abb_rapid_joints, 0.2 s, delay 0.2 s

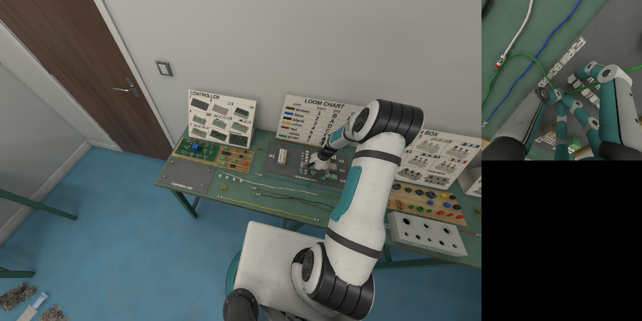R joints 7 53 97 0 30 4, 597 -68 894, 0 0 -100, 98 -20 0, 7, tips 0 -8 147, 52 -17 146, 4 7 147, -11 15 147, -53 -17 147. Torso joints 827. Base. Camera 12 204 1760, 53 14 -83, 25 -97 0
MoveAbsJ [7.3,52.6,97.4,0.2,30.0,4.0], vmax, fine, tool0;
g_MoveTo 7.0;
Set_thumb [0.0,-8.1,146.6];
Set_index [52.2,-17.2,146.3];
Set_middle [4.4,7.1,147.0];
Set_ring [-10.7,14.6,146.5];
Set_little [-53.0,-17.0,146.5];
Set_torso [826.8];
Set_base [0.0,0.0,0.0];

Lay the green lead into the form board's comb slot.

MoveAbsJ [7.2,53.3,97.3,0.1,29.5,4.3], vmax, fine, tool0;
g_MoveTo 6.4;
Set_thumb [0.0,-7.2,146.6];
Set_index [53.2,-17.4,146.6];
Set_middle [4.1,5.7,145.9];
Set_ring [-10.9,14.8,146.7];
Set_little [-53.1,-17.0,146.7];
Set_base [-0.1,-0.2,0.0];
